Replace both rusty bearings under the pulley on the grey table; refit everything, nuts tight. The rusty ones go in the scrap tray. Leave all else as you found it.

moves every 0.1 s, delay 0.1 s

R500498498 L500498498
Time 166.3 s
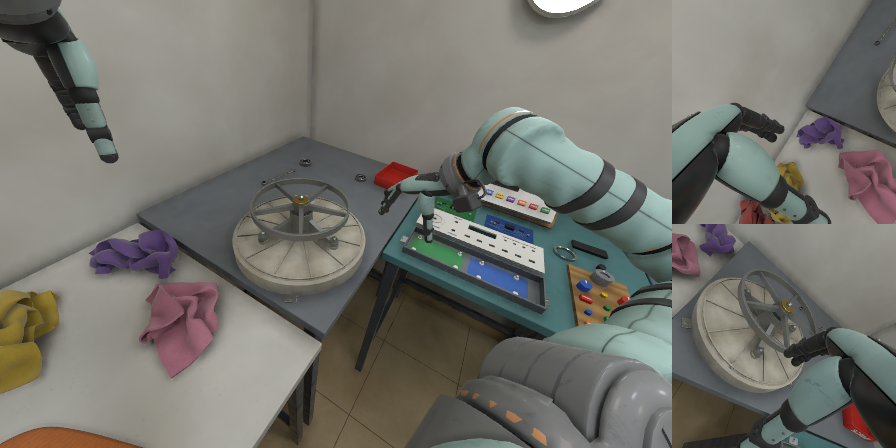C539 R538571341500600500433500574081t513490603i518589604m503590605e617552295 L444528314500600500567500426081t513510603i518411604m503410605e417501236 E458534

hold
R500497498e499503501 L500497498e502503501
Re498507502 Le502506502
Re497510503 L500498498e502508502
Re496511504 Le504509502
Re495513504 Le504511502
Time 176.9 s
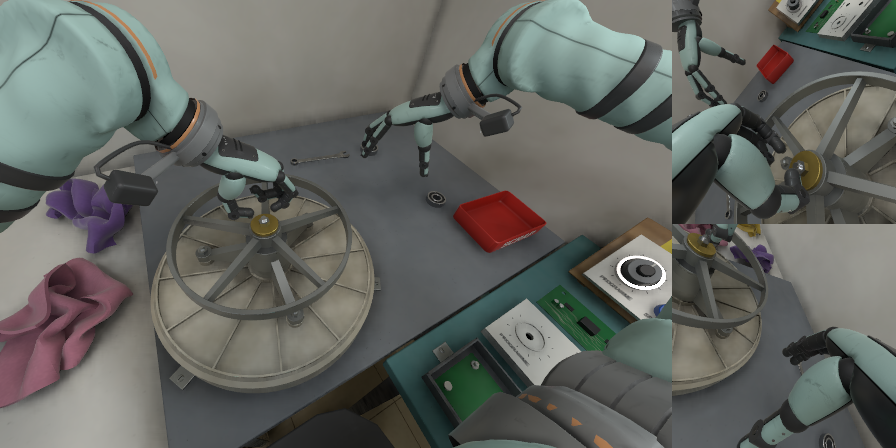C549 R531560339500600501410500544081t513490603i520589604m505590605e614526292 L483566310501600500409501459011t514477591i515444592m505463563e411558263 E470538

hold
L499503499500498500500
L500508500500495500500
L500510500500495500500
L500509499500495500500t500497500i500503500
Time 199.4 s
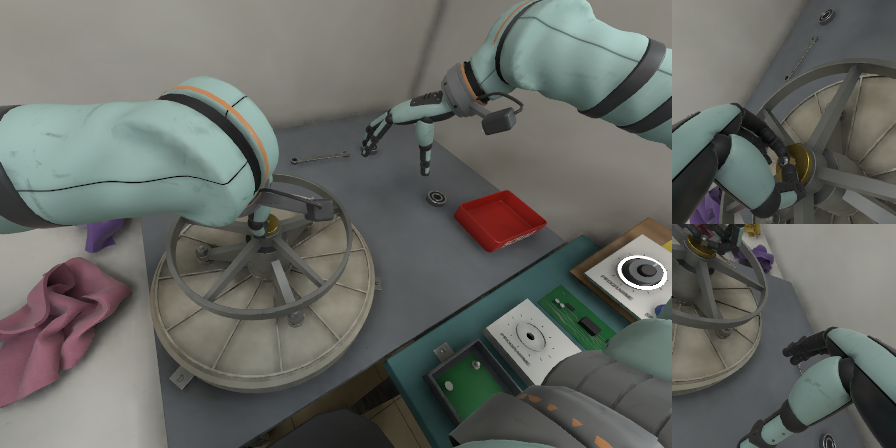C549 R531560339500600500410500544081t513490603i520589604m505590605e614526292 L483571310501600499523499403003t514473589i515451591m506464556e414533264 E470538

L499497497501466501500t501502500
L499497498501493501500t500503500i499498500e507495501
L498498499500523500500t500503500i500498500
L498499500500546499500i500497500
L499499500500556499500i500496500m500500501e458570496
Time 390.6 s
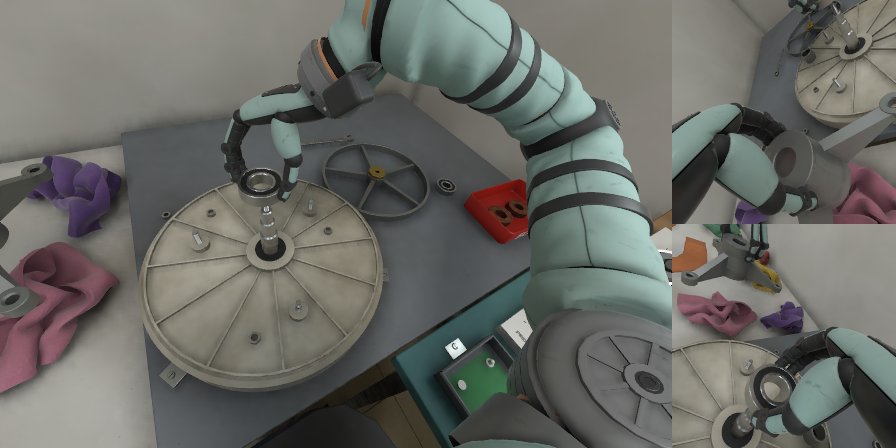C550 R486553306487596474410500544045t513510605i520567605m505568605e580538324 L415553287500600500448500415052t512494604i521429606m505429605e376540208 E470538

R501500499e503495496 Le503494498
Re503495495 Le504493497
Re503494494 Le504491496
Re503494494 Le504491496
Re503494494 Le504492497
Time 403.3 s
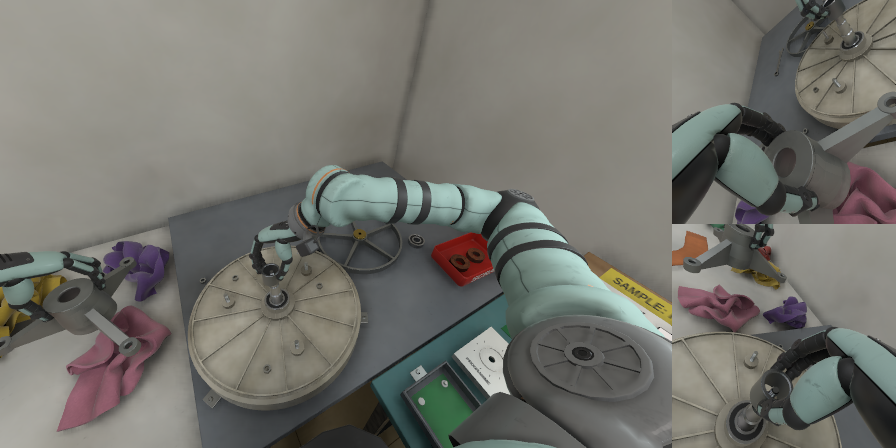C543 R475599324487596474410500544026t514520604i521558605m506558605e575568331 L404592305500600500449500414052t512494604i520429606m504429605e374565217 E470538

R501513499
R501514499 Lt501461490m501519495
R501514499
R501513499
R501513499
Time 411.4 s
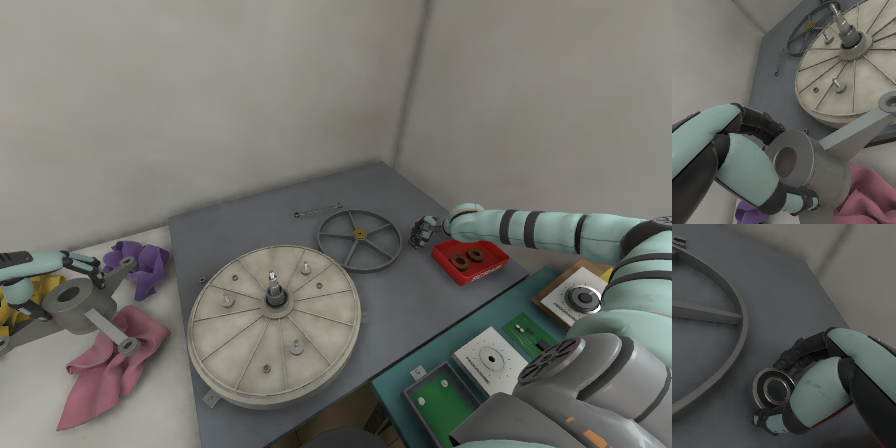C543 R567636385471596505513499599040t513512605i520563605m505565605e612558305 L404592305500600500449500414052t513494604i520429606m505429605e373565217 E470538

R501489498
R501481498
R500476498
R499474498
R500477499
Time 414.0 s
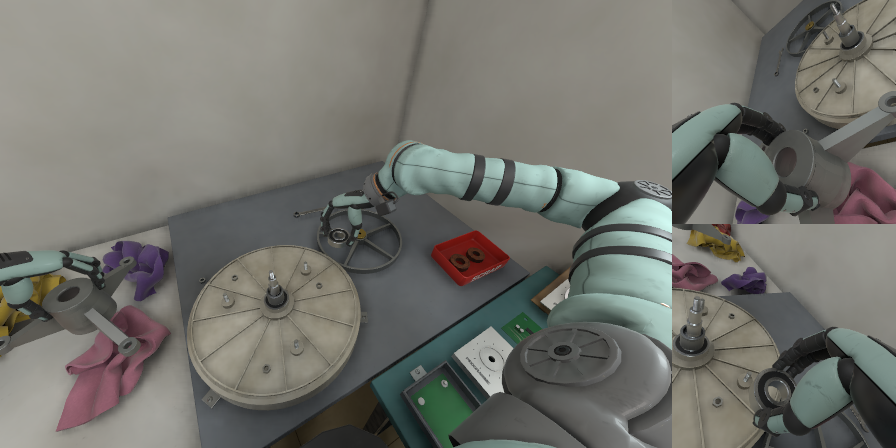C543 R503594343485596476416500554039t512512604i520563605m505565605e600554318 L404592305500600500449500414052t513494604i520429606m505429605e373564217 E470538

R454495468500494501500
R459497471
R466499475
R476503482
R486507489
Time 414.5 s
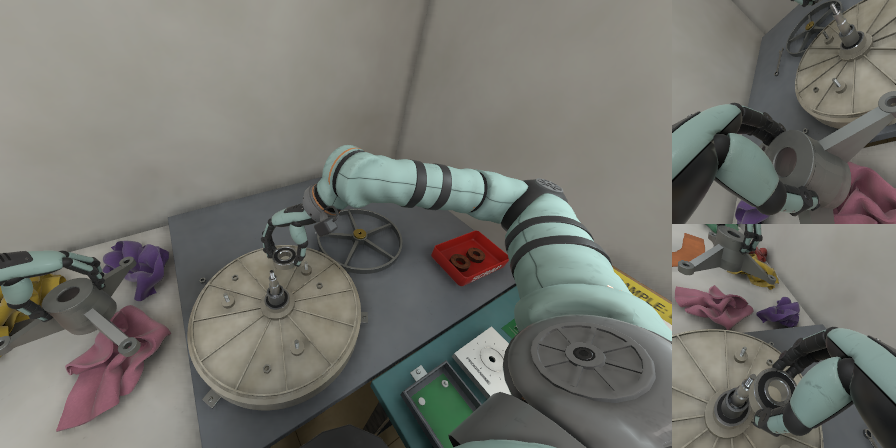C543 R479592327487596474410500543039t512512604i520563605m505565605e579562330 L405592305500600500449500414052t513494604i520429606m505429605e374564217 E470538

R494510494
R499512498500499500500
R502507499
R502501499
hold
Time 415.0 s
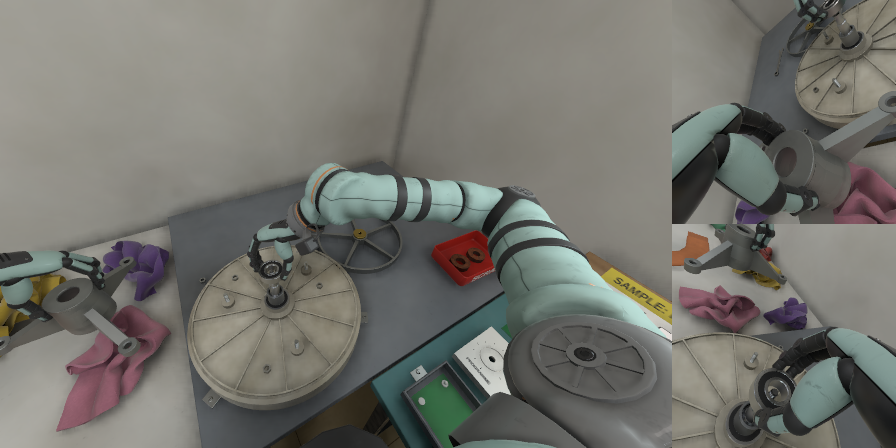C543 R475598324488596474410500543039t512512604i521563605m505565605e575566331 L405592304500600500449500414052t513494604i520429606m505429605e374564217 E470538

hold
hold
hold
R502499499
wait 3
R501504499t502520496i498489498m501490497
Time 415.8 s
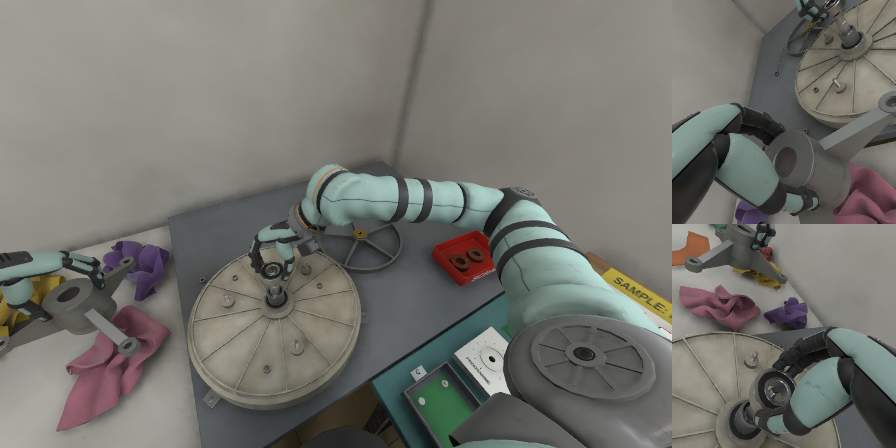C543 R475598324488596474410500543039t512512604i521563605m505565605e575567331 L405592305500600500449500414052t513494604i520429606m505429605e374564217 E470538

R501511499 Li499519497m499519495
R501513499
R501513499
R501513499
R501513499
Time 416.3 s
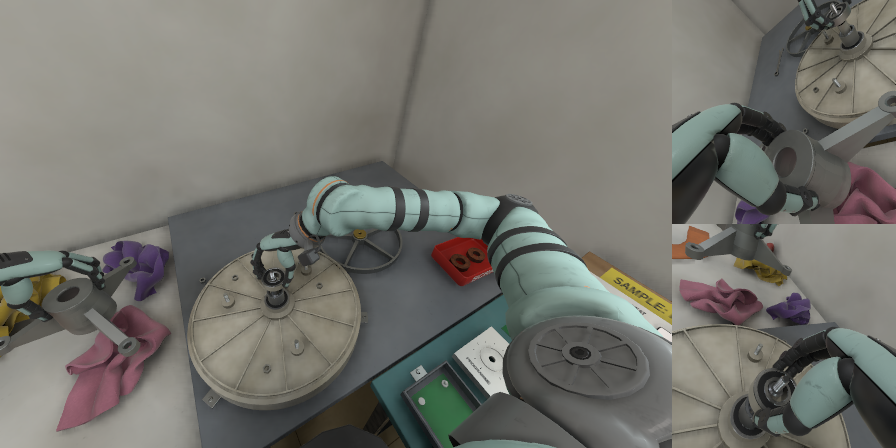C543 R475604324488596474410500543039t512512604i520563605m506564605e576570330 L405592305500600500449500414052t513494604i521429606m505429605e374564217 E470538

R501511499
R502509499
R502507500
R502506500
hold
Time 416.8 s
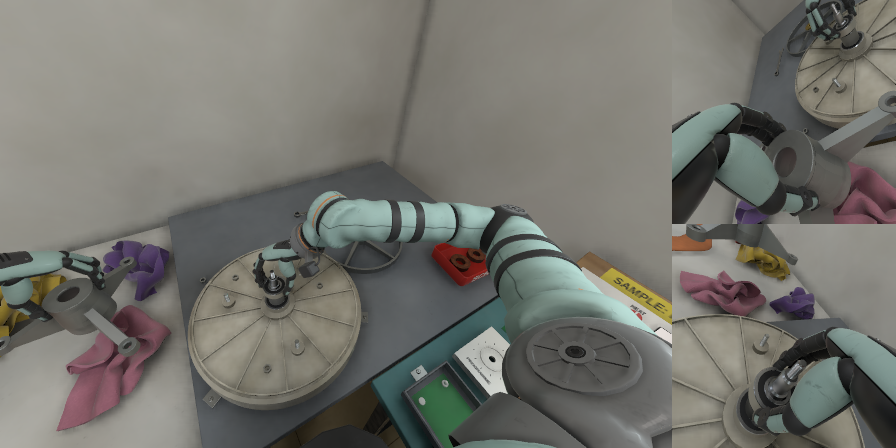C543 R475611324488596474410500543039t513512604i520563605m506565605e576575329 L405592305500600500449500414052t513494604i521429606m505429605e374564217 E470538

hold
hold
R502500500t501515498i499491499m500493499
Rt500505500i499497500m500497500
Rt500499500i500501500m500501500
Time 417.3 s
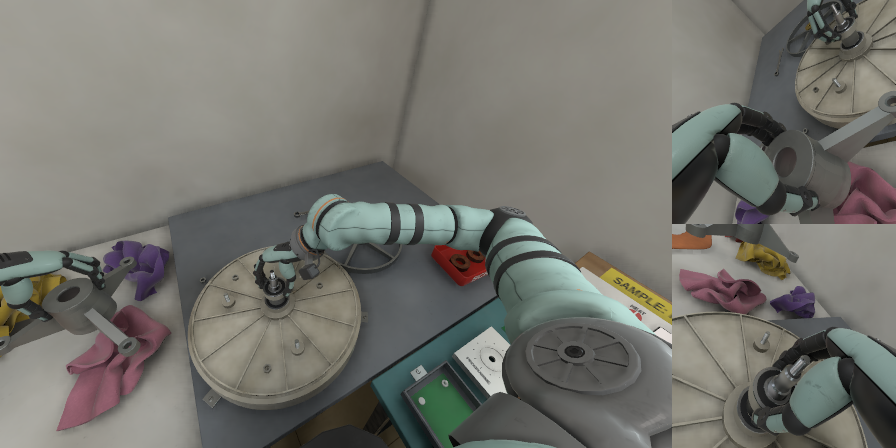C543 R475612324487596474410500543040t513512604i520563606m506565605e576575329 L405592305500600500449500414052t513494604i521429606m505429605e374564217 E470538

Ri500501500m500501500
Rt499498500i500502500m500502500
Rt499498500i500502500m500502500
Rt499495500i500507500m500505500
R501496498t500493500i499510499m500508500
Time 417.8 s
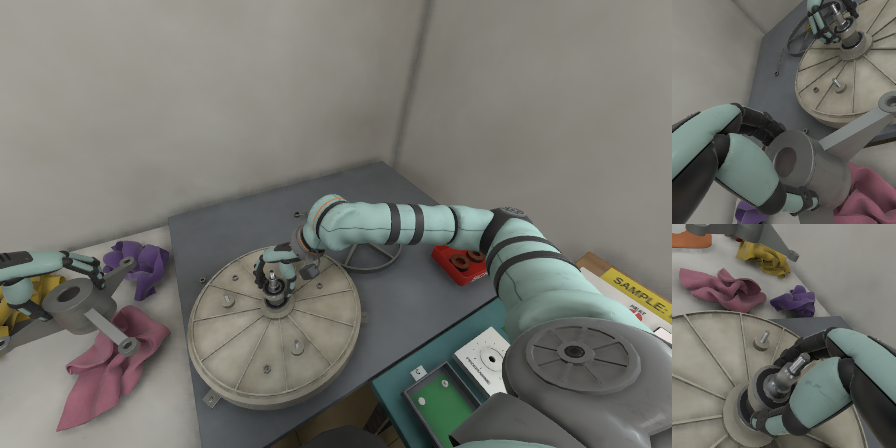C543 R475612324488596474410500543046t513509605i521567606m506568605e576575328 L405592305500600500449500414052t513494604i521429606m505429605e374564217 E470538

R501487498t500495500i499507499
R501476499
R500468499
R501464500
R507464503501500500500
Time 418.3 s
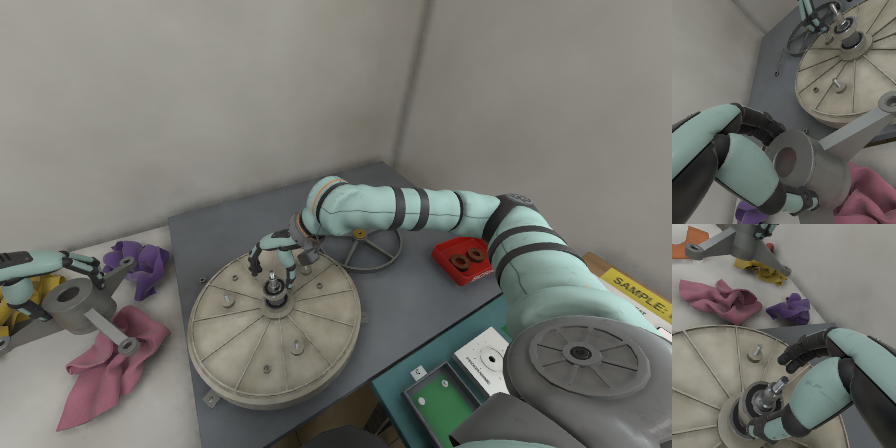C543 R475601324488596474410500543059t513503605i520575605m506575605e576570330 L405592305500600500449500414052t513494604i521429606m505429605e374564217 E470538

R514468507502500499500
R528480515504500498500
R541493523506500497500
R548499527507500497500
R550500528508500496500
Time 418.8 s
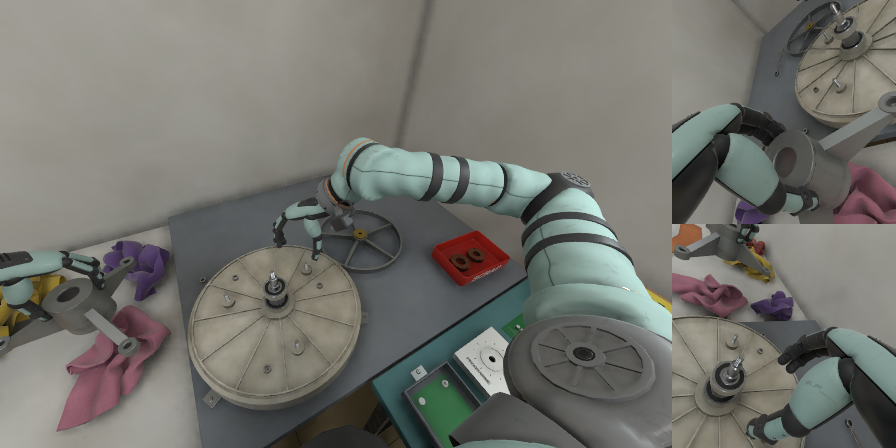C543 R490591333491598482410499543059t513503605i520575605m506575605e586557328 L405592305500600500449500414052t513494604i521429606m505429605e374564217 E470538

R549501528508500496500
R548501528508500496500
R544500525507500496500
R538499521506500496500
R530499517505500497500
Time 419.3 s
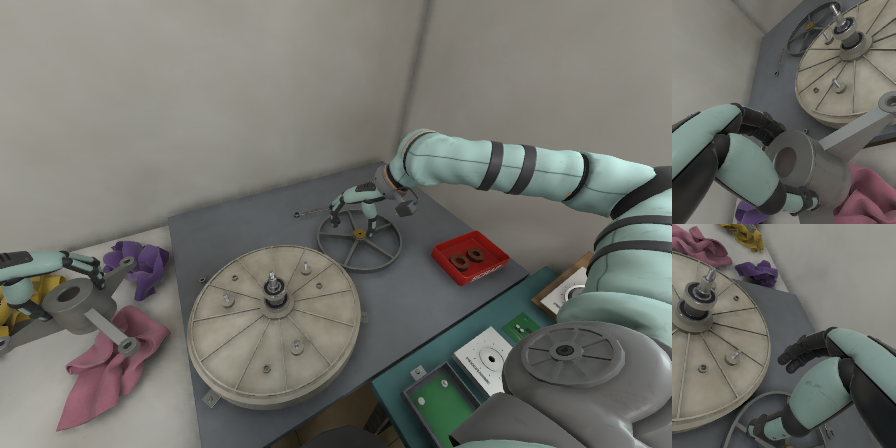C543 R515591349497600496410499543059t513503605i520575605m506575605e604545313 L404592305500600500449500414052t513494604i521429606m505429605e373565217 E470538

R521499511504500498500
R511499505
hold
R501499499
hold
L502496499
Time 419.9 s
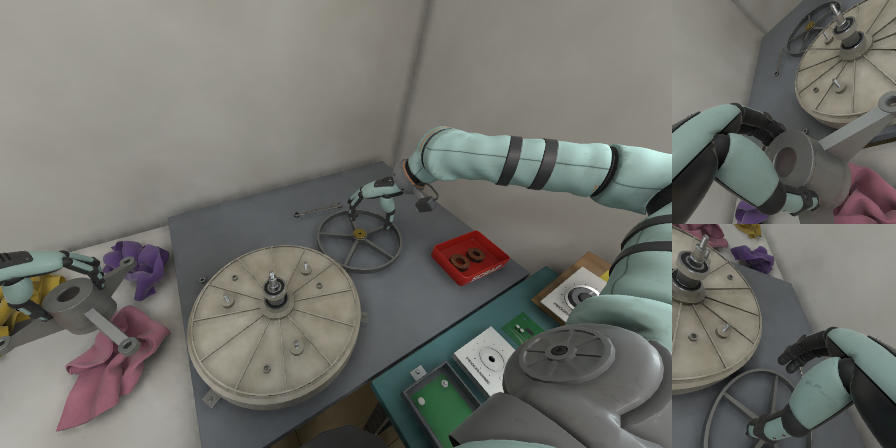C543 R523592354499600500410499543059t513503605i520575605m506575605e608540308 L404592305500600500449500414052t513494604i521429606m505429605e373565217 E470538

L510491501
L520486503
L529481506
L535479508
L538479509500502500500
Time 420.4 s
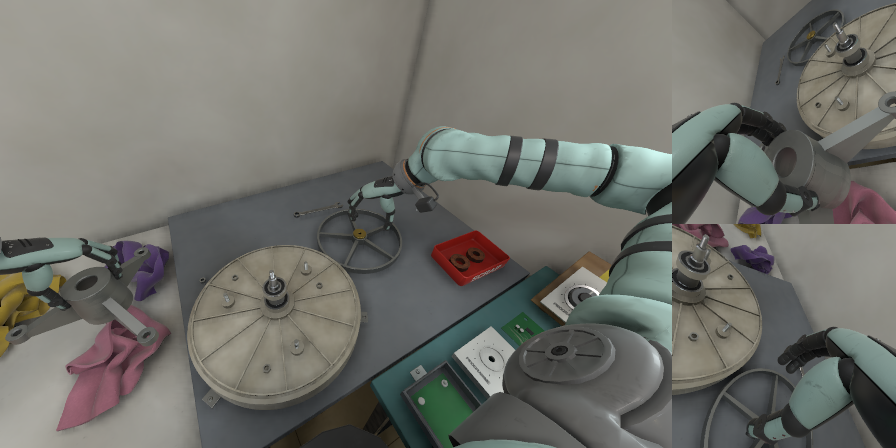C543 R523592354500600500410500543059t513503605i520575605m506575605e608540308 L414586307500600500449500414052t513494604i521429606m505429605e374562222 E470538

L539480509500504499500
L543483510501506499500
L547487511501509500500
L551491513500514500500
L555495515500517499500
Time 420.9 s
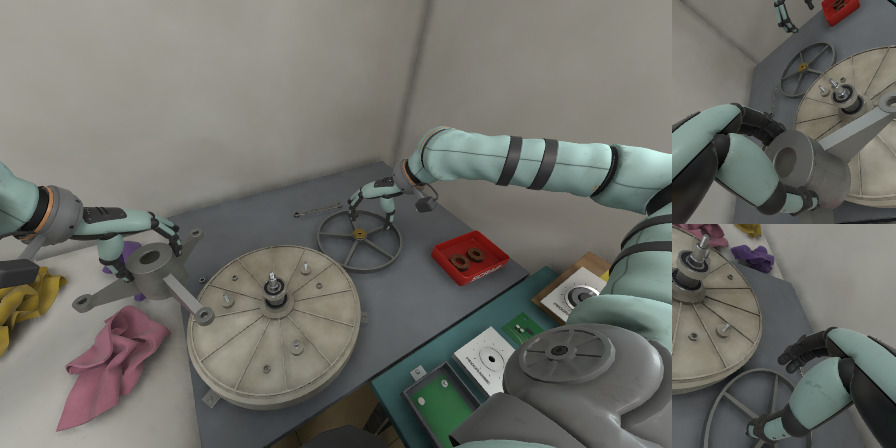C543 R523592354500600500410500543059t513503605i520575605m506575605e608540308 L438579314500600500439500421052t513494604i521429606m505429605e380557238 E470538

L558497516500518499500
L557497515501519500500
L551497513501518500500e538507536
L544500511501515499500e534507528
L529508507501510499500i497520497m501519495
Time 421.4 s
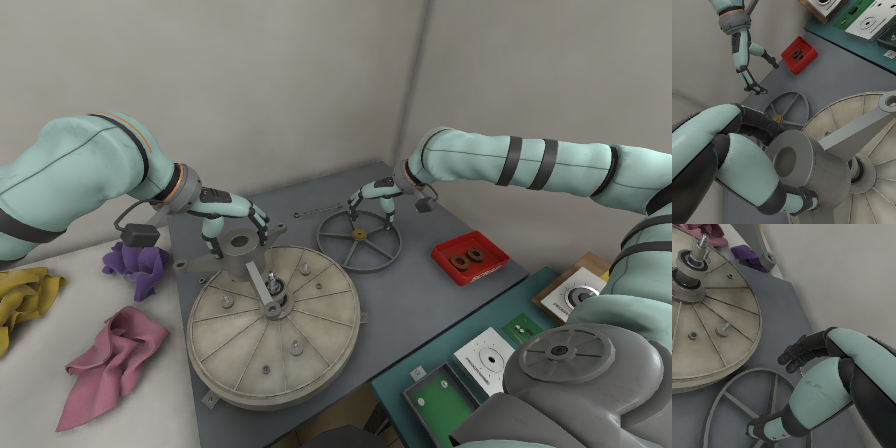C543 R523592354500600500410499543059t513503605i520575605m506575605e607540308 L468579322500600499416499446052t513494604i521429606m505429605e397558261 E470538

L515516503501505499500
L505521500501502499500
L500524498
L499523498
L500519498500500500500
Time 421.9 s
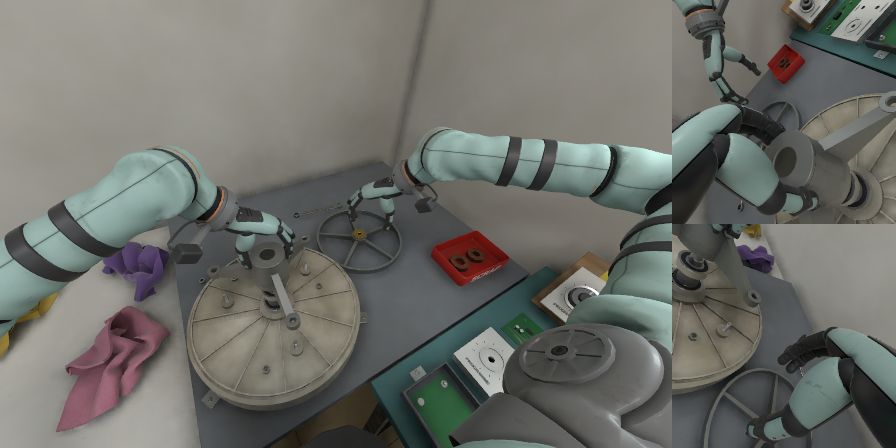C543 R523592354500600500410499543059t513503605i520575605m506575605e608540308 L475590324501600500412500453052t513494604i520429606m506429605e404565265 E470538

L500510498
hold
hold
hold
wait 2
L498497498
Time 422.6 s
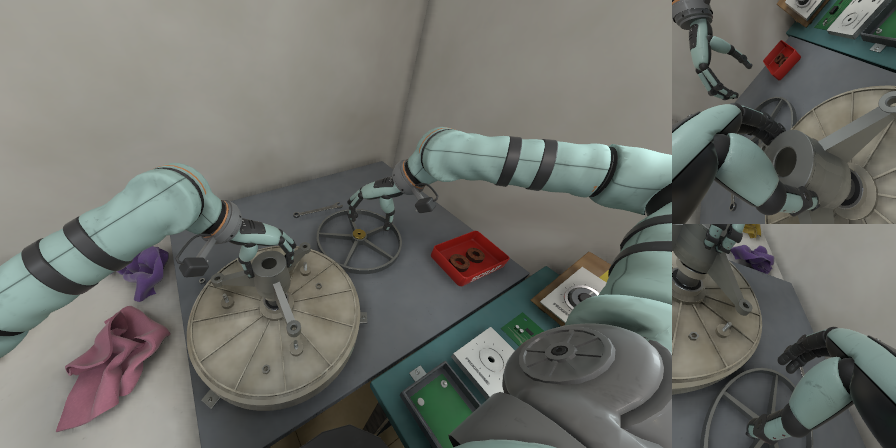C543 R523592354499600500410499543059t513503605i520575605m506575605e607540308 L475595324501600500412500453052t513494604i520429606m506429605e404569264 E470538

hold
hold
hold
L500501499
L500506499
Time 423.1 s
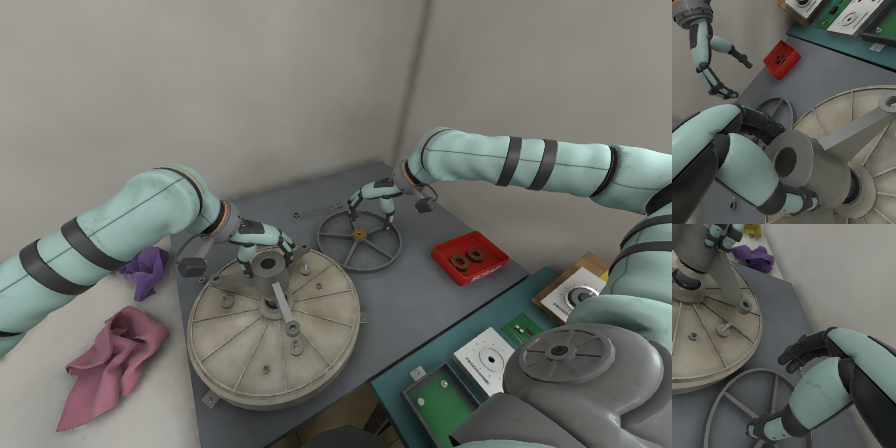C543 R523592354499600500410499543059t513503605i520575605m506575605e607540308 L474595324500600500412500453052t513494604i520429606m506429605e404569264 E470538

L500509498
L500511498
L500512498
L499511498
L500509498
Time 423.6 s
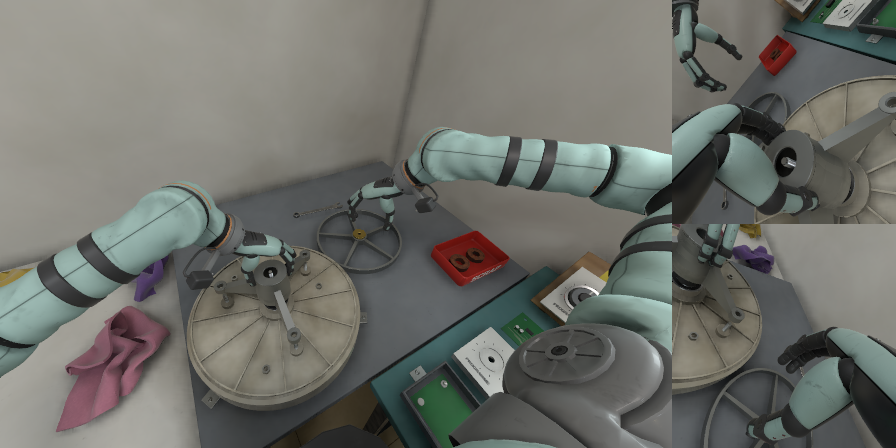C543 R523592354499600500410499543059t513503605i520575605m506575605e607540308 L474602324500600500412500453052t513494604i520429606m506429605e405573263 E470538

L500508499
L500507499
L500505498t504461490m499519495
L499504498
L499504498
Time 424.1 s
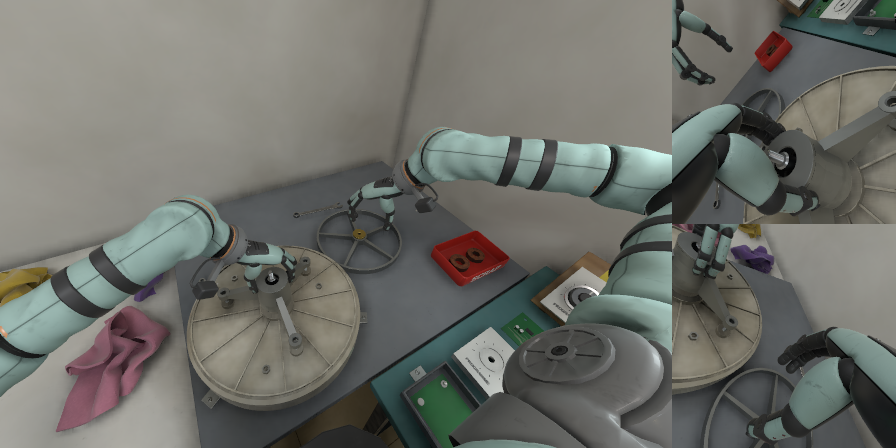C543 R523592354499600500410499543059t513503605i520575605m506575605e607540308 L474608324501600500412500453052t513494604i520429606m505429605e405577261 E470538

L500505498
L500505498
L499505499
L499505499
hold
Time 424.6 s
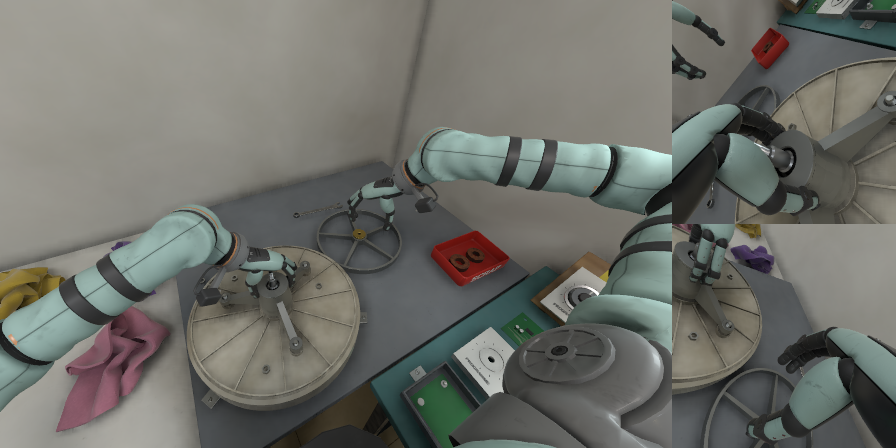C543 R523592354499600500410499543059t513503605i520575605m506575605e607540308 L474612324501600500412500453052t513494604i520429606m504429605e406580261 E470538

L500498498500499500500
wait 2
L500498498t502470495i499515499m500514497
Lt500489500i500505500m500505500
Lt500501500i500499500m500499500
Lt500501500i500499500m500499500
L499499499t500501500i500498500m500498500
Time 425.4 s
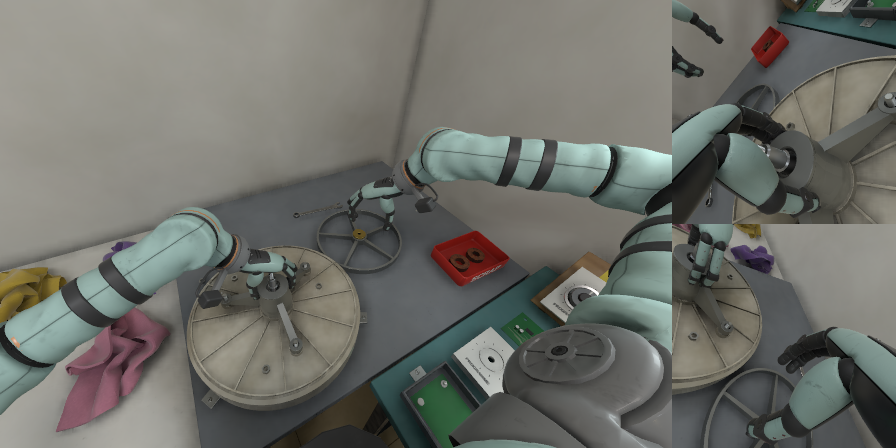C543 R523592354499600500410499543059t513503605i520575605m506575605e607540308 L474613324501600500412500452055t513496605i520428606m504428606e406580260 E470538

Lt500501500i500498500m500498500
Lt500505499i500494500m500495500
L500497498t500509500i500489500m501490500
L500489498t500511500i500488499m501487500
L500481499t500506500m501492500
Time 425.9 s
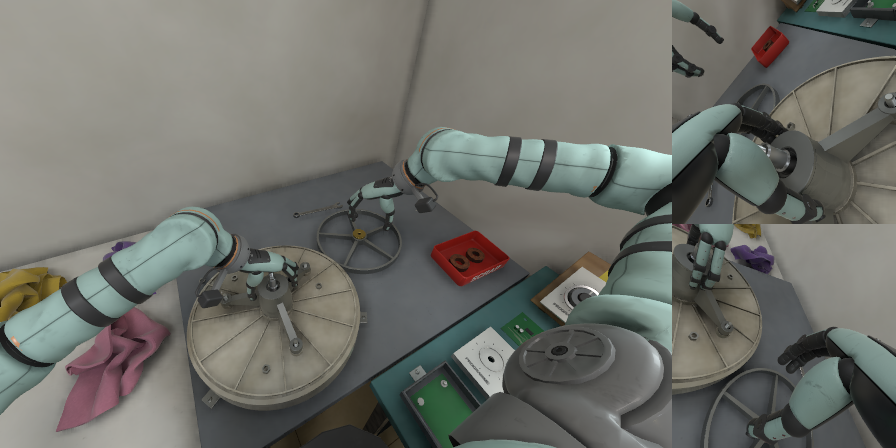C543 R523592354499600500410499543059t513503605i520575605m506575605e607540308 L474612324501600500412500452073t513504604i520417606m505419606e406580261 E470538

L499476499i500499500m500498500
L499474498t500499500i500502500m500501499e499488504
L500472498i500502500
L500473499
L499476499
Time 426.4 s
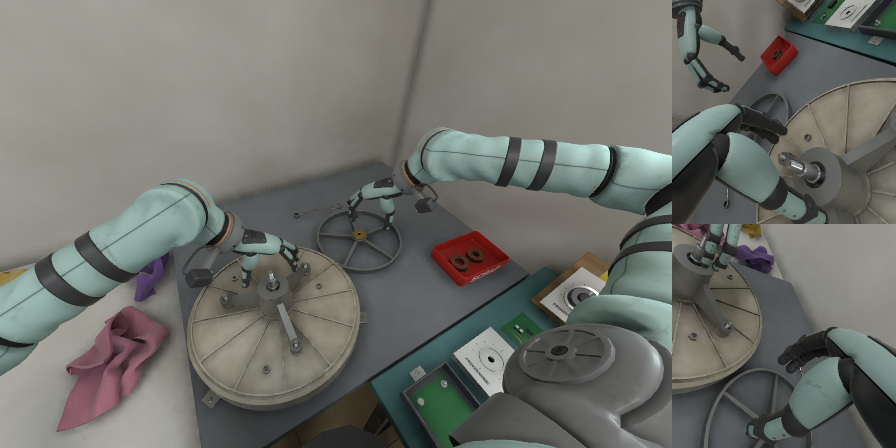C543 R523592354499600500410499543059t513503605i520575605m506575605e607540308 L474599324500600500412500452079t513507604i520415605m505415605e405573263 E470538

L499480499
L494483501500495500500
L487486505500489500500
L478493509500481500500
L471499512501474500500
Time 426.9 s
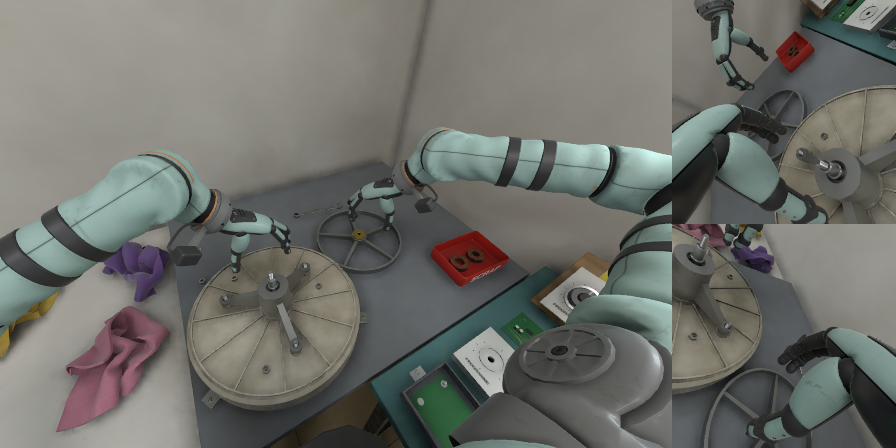C543 R523592354499600500410499543059t513503605i520575605m506575605e607540308 L470590326500600500419500442079t513507604i520415605m505415605e402566264 E470538

L467501514501470500500
L466502515500469500500
L468504516500469500500
L470508515500469501500e498501498
L477518513500471501500
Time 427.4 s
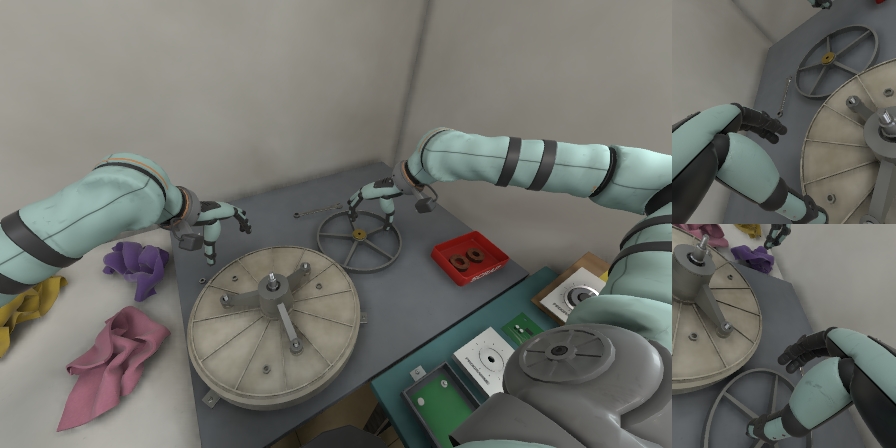C543 R523592354499600500410499543059t513503605i520575605m506575605e608540308 L453593336501600500464500407079t513507604i520415605m505415605e396563259 E470538

L485527510501475501500
L494527506501482501500
L499522503500489501500
L501512500
hold
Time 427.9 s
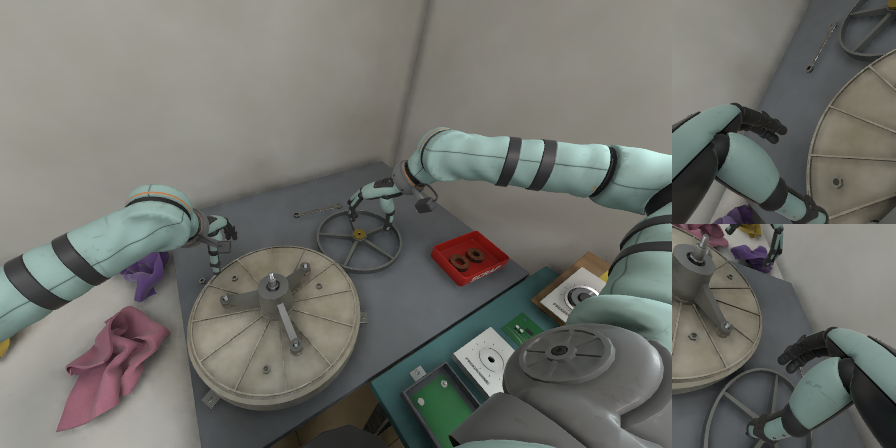C543 R523592354499600500410499543059t513503605i520575605m506575605e607540308 L447605340500600500499500400079t513507604i520415605m505415605e399568260 E470538

L500499498
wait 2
Li499499500m500505500
Lt500502500i497498500m499525494
Lt500503499i494497499m499543476
Lt500503499i494498499m500539462
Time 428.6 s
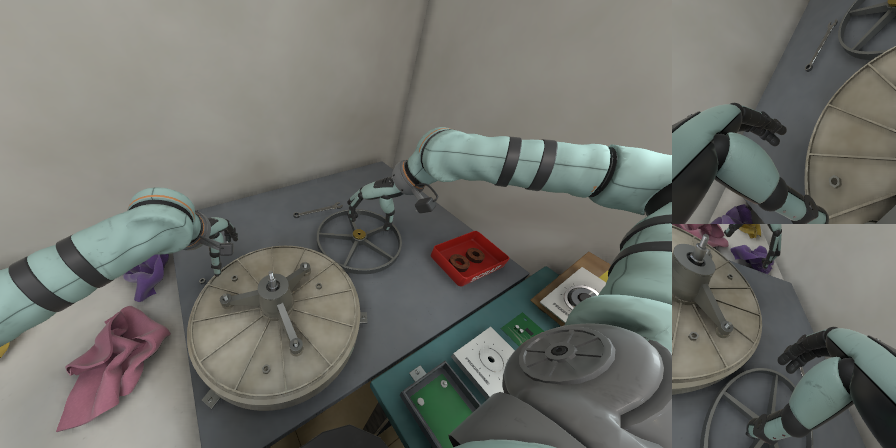C543 R523592354499600500410499543059t513503605i520575605m506575605e607540308 L447606340499600500499500400076t513507604i519413605m505424604e399569260 E470538

Li496499499
hold
Lm501502494
Lm500500495
hold
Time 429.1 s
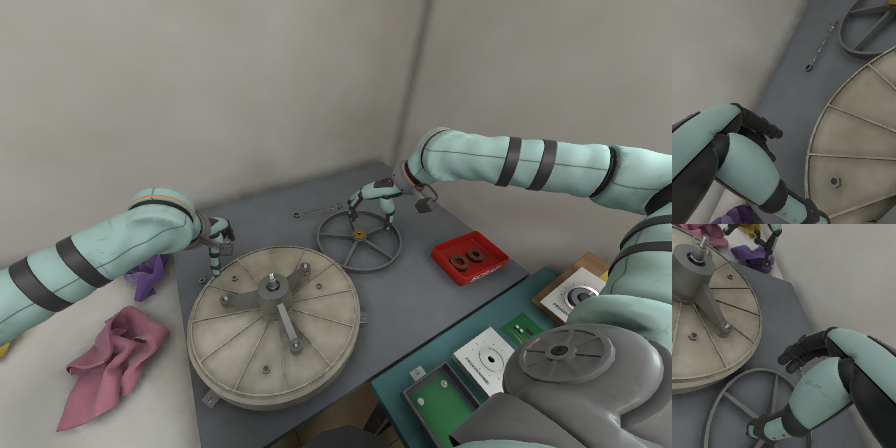C543 R523592354499600500410499543059t513503605i520575605m506575605e607540308 L447606340499600500499500400059t513510603i513414605m505463566e399569260 E470538

Lm500500498
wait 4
Rt500498500i499503501m499493498
Rt500493500i497508501m498478490
Rt500489499i494511499m499465471
Rt500489499i494510498m500471466
